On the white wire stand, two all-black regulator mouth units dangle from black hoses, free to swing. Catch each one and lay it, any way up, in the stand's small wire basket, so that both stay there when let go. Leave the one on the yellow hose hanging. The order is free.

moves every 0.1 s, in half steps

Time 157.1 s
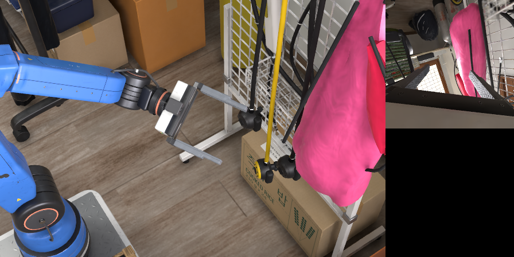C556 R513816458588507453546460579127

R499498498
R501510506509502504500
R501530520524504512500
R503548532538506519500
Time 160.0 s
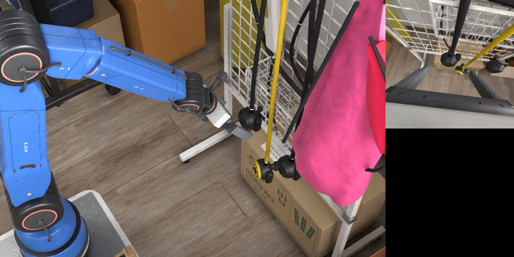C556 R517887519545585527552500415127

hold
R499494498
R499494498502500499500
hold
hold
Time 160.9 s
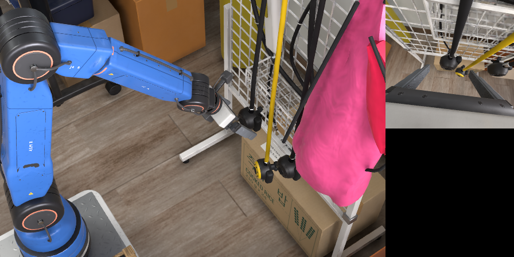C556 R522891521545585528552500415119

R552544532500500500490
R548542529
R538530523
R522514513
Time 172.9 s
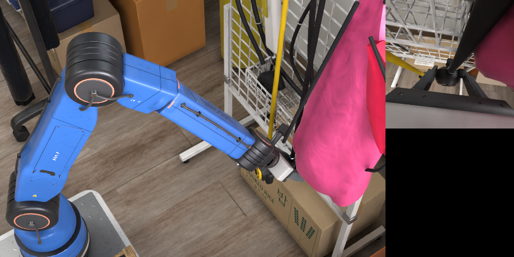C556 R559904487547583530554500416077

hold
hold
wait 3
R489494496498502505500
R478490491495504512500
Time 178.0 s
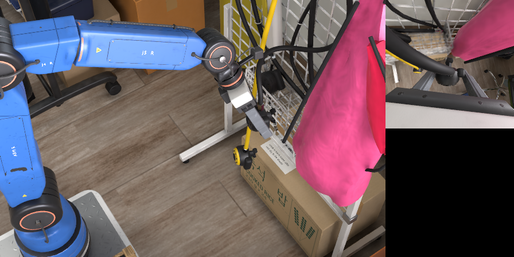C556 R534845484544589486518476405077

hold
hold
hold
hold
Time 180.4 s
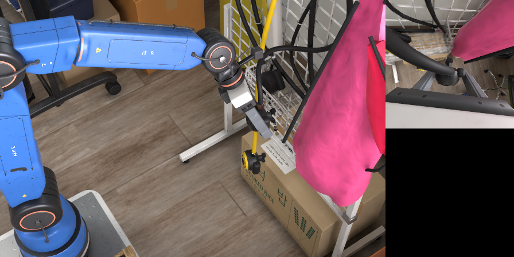C556 R534845484544589486518476405077

hold
hold
hold
hold
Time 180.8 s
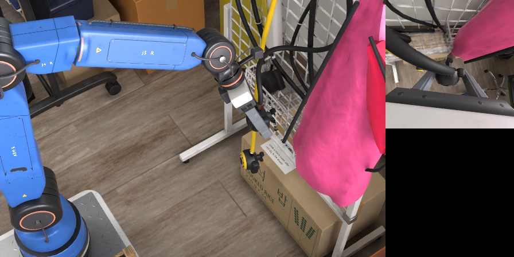C556 R534845484544589486518476405077

hold
hold
hold
hold
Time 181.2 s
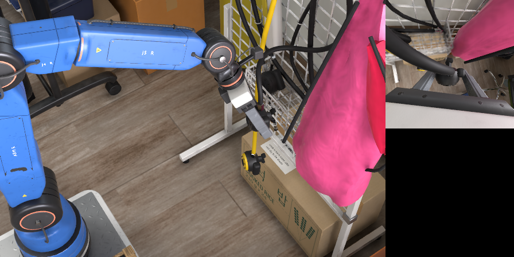C556 R534845484544589486518476405077

hold
hold
hold
hold
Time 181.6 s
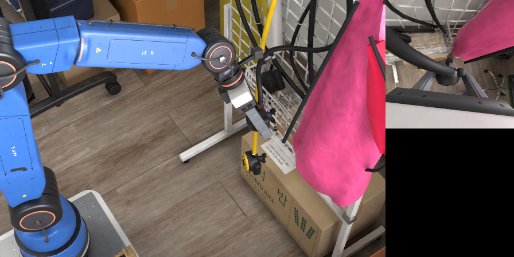C556 R534845484544589486518476405077

hold
hold
hold
hold
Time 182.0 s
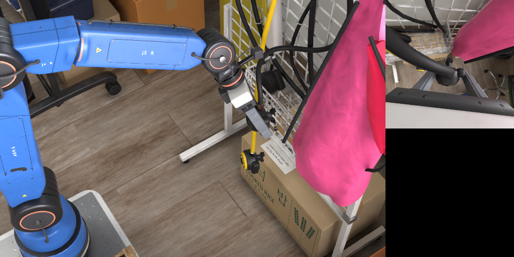C556 R534845484544589486518476405076

hold
hold
hold
hold
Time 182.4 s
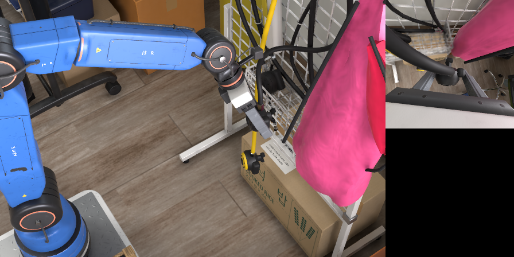C556 R534845484544589486518476405076

R515494512505496502500
R531494527511490504500
R547494539515486504500
R557492547517482503500
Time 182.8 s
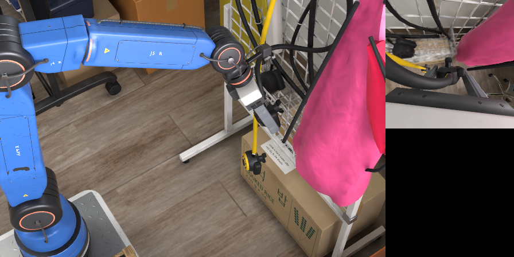C556 R540844490543590494525482405076

R561492550518478504500
R558494549518474504500
R552496546517472503500
R546496542515474504500
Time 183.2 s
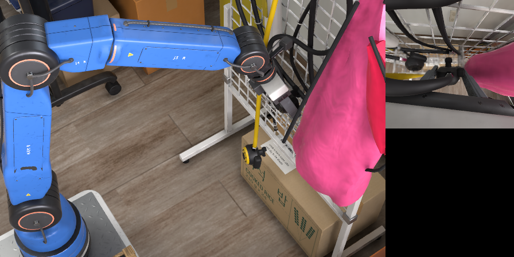C556 R552844501540591513543494410076

R536496531511478504500
R526496521507484501500
R514496511504492500500
hold
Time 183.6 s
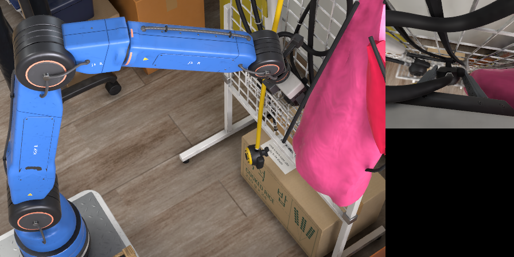C556 R559844506538589524554500416076

hold
hold
hold
hold
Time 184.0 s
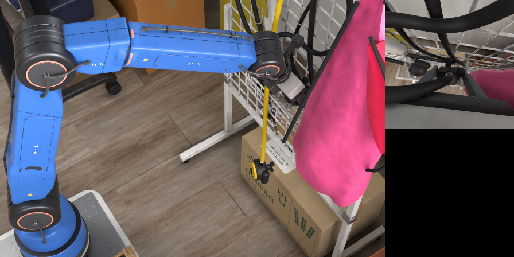C556 R559844506538589524554500416076

hold
hold
hold
hold
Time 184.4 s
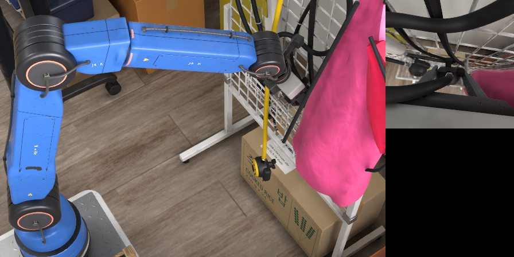C556 R559844506538589524554500416076

hold
hold
hold
hold
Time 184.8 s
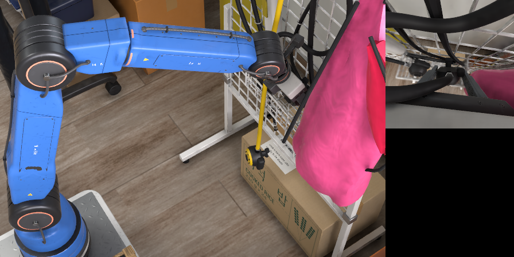C556 R559844506538589524554500416076

hold
hold
hold
R496508497492500515500
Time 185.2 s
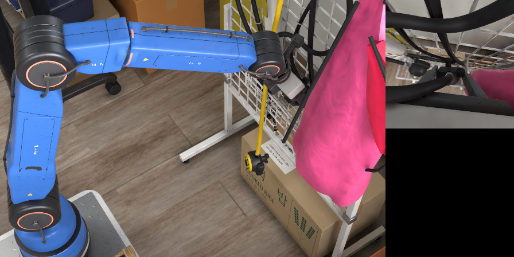C556 R559844506538589524554500416076

R495520494485500528500
R496536496485502528500
R497544495488504517500
R497550495494504510500
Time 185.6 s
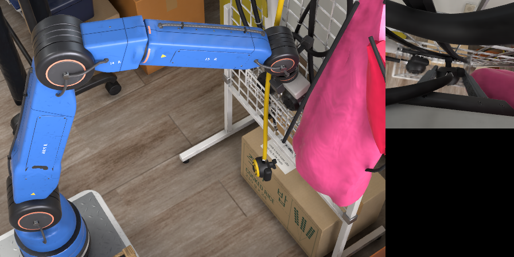C556 R558852506525595516554500416076

R498552496
R499546498
R499538498
R499530498499500503500
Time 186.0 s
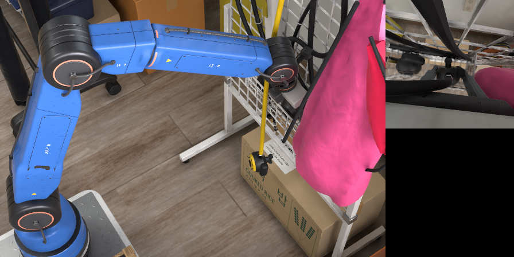C556 R558861505525596515553500415075

R503526501500500504512
R502520499
R502520499
hold
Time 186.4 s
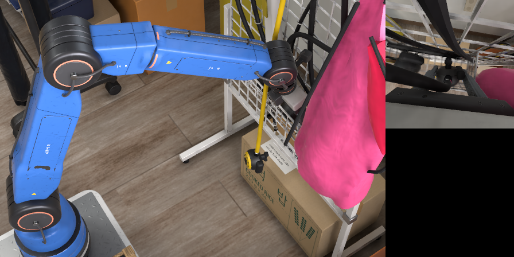C556 R558863505525596516554500416075

hold
hold
hold
hold
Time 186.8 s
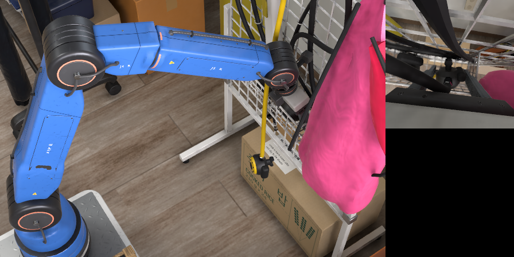C556 R558865506524596516554501416087

hold
hold
hold
hold
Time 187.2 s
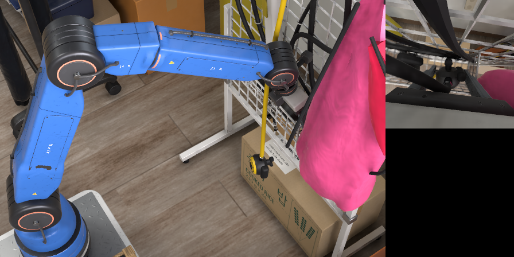C556 R558865506524596516554501416087

R498500496
R495482494
R491458491497502504500
R487432488
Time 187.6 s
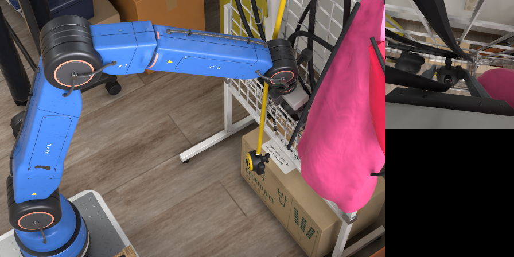C556 R557861505524596516554501416087

R485418488
R472416480500500500500
R460428473504500496500
R438452462508500489500
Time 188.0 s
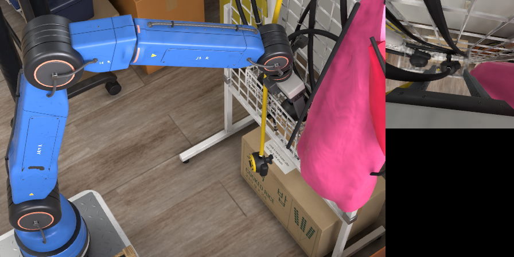C556 R552845501525595517554501416087

R421480450512500483513
R413494443512500483500
R413498443507500487532
R418500447503502492500
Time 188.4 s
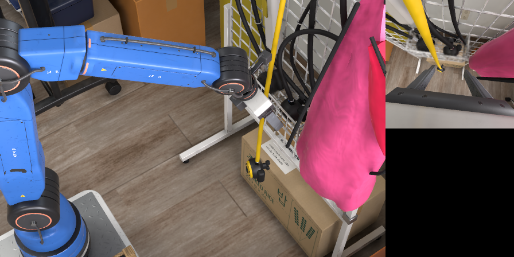C556 R534842490536590524554501416108

R427502452502502495520
R443500462
R460500473500500500500
R479500486
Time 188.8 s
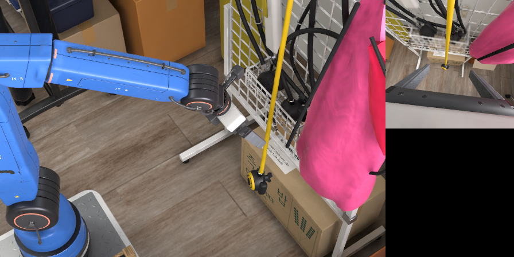C556 R522843482539589525553500415127

hold
hold
hold
R499496498
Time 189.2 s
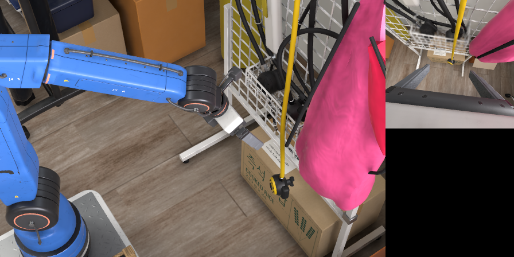C556 R521843482538589524553500415127

hold
hold
hold
hold
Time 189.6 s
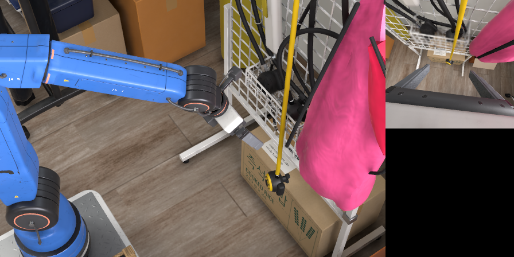C556 R521843482538589524553500415127

hold
hold
hold
hold
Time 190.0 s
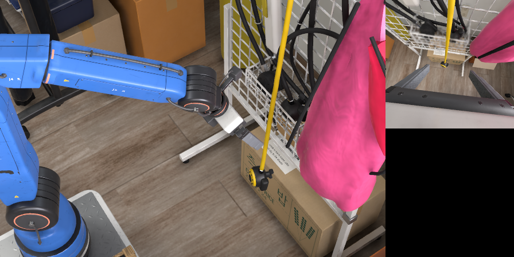C556 R521843482538589524553500415127

hold
hold
hold
hold
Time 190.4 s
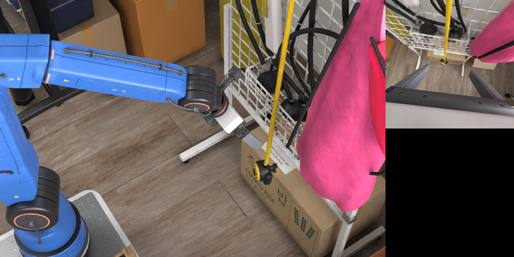C556 R521843482538589524553500415127

hold
hold
hold
hold
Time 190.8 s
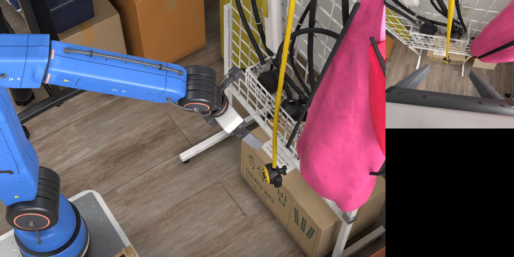C556 R521843482538589524553500415127

hold
hold
hold
hold
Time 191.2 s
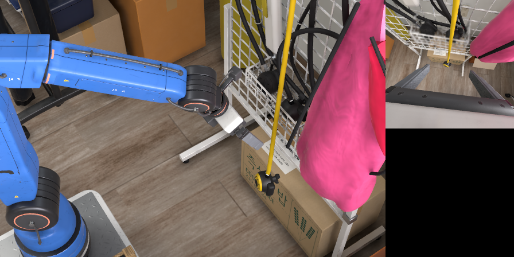C556 R521843482538589524553500415127

hold
hold
hold
hold
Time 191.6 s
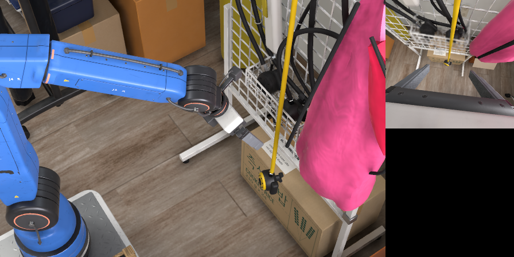C556 R521843482538589524553500415127

hold
hold
hold
hold
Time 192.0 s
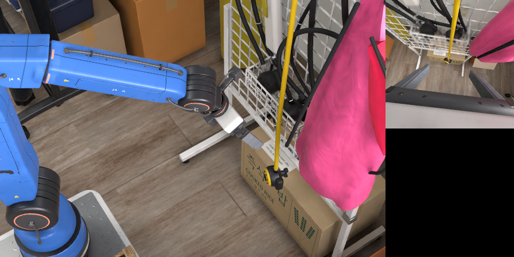C556 R521843482538589524553500415127

hold
hold
hold
hold
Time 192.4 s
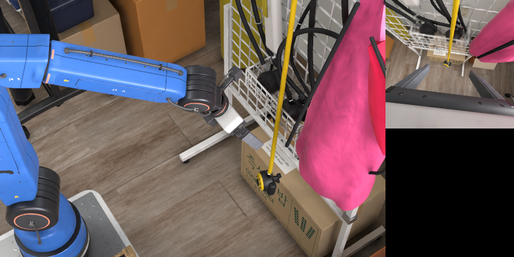C556 R521843482538589524553500415127

hold
hold
hold
hold
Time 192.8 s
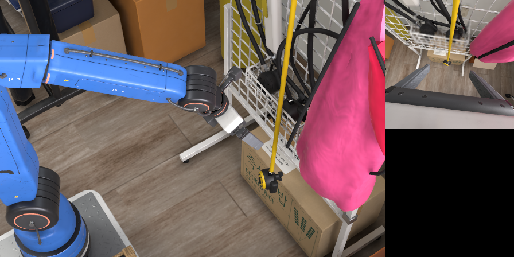C556 R521843482538589524553500415127

hold
hold
hold
hold
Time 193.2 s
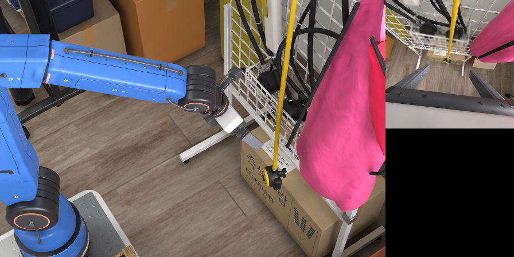C556 R521843482538589524553500415127

hold
hold
hold
hold
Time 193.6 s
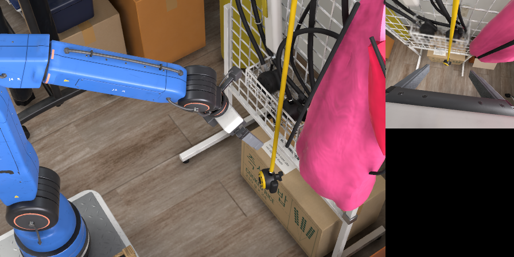C556 R521843482538589524553500415127

hold
hold
hold
hold
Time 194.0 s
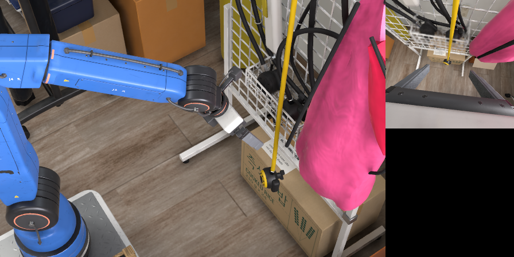C556 R521843482538589524553500415127

hold
hold
hold
hold
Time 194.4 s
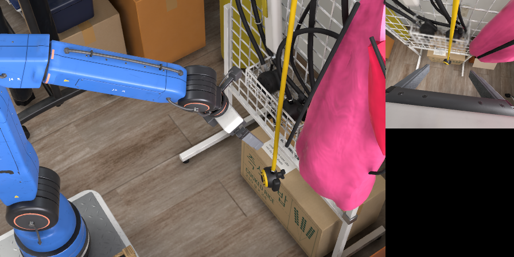C556 R521843482538589524553500415127

hold
hold
hold
hold
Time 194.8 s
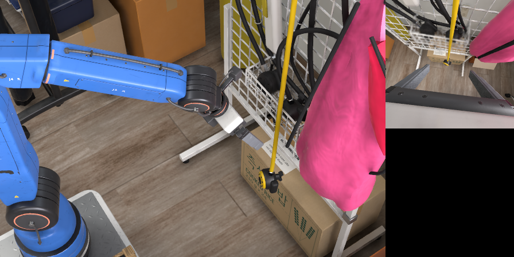C556 R521843482538589524553500415127

hold
hold
hold
hold
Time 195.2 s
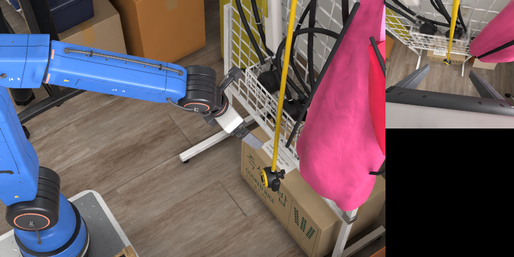C556 R521843482538589524553500415127

hold
hold
hold
hold
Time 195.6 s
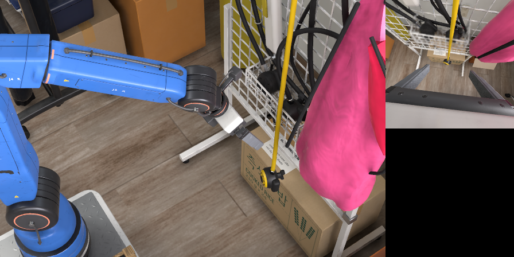C556 R521843482538589524553500415127

hold
hold
hold
hold
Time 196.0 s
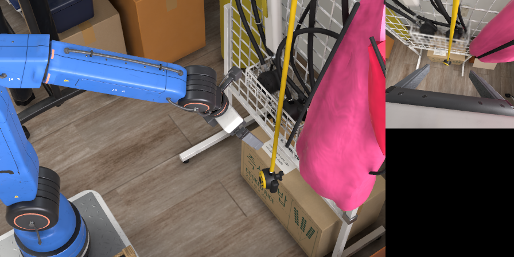C556 R521843482538589524553500415127

hold
hold
hold
hold
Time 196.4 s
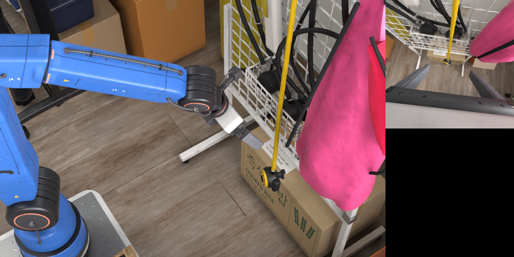C556 R521843482538589524553500415127

hold
hold
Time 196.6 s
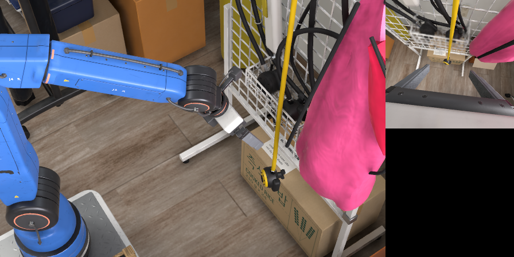C556 R521843482538589524553500415127

hold
hold
hold
hold
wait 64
done
